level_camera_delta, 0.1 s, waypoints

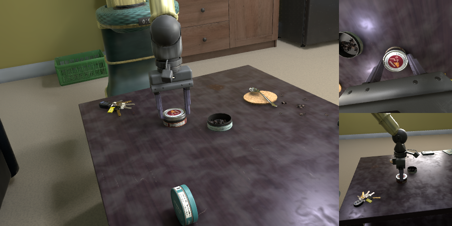R -29 384 797, -1 100 -2, -98 -1 -17, 65. Camera 419, -5 44 90, 99 11 0

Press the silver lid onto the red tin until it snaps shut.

R501508500499500500490
